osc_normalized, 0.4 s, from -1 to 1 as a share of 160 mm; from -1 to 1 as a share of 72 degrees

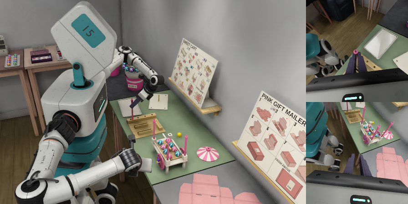R 346 -200 212, 3 65 -76, 100 -4 0, 20. L 220 384 147, -59 18 -79, 30 96 0, 8. Base. Camera 481 -1050 1054, -8 85 -52, 99 10 1

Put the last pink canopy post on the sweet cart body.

[0.000, 0.000, 0.000, 0.000, 0.000, 0.000, 0.69, 0.241, -0.207, 0.069, 0.000, 0.003, 0.232, 1.00, 0.000, 0.000, 0.000]
